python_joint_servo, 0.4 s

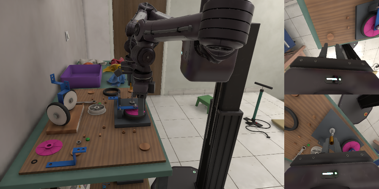R joints 113 32 -113 120 -71 12 121, 392 -98 155, 0 0 -100, -82 57 0, 14. L joints 136 67 -130 137 -80 13 -35, 335 262 184, 0 0 -100, -18 -98 0, 26. Torso joints 764. Base. Camera 343 912 531, -1 -92 -40, -100 0 2
right.servo_j([1.974, 0.552, -1.966, 2.092, -1.244, 0.207, 2.114])
right.gripper.move(0.014)
left.servo_j([2.372, 1.174, -2.270, 2.397, -1.403, 0.233, -0.609])
left.gripper.move(0.026)
torso.move(0.764)
base.move(0.000, 0.000, 0.000)

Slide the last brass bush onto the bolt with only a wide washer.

right.servo_j([1.931, 0.546, -1.986, 2.097, -1.221, 0.153, 2.121])
right.gripper.move(0.009)
